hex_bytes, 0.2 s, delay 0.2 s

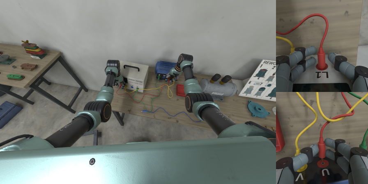R 271 647 528, -17 98 5, -97 -17 19, 8, tips 0 -13 145, 12 12 147, -12 12 147. L -154 664 482, 1 100 2, -94 0 35, 21, tips 0 19 145, 12 -18 146, -12 -19 146. Base. Camera 721, 0 84 54, 100 0 0

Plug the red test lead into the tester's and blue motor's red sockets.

7A18087F17F87ED7FBFFF800800800800800800800800800800800800800800800D51800800800800800800800800800800800800
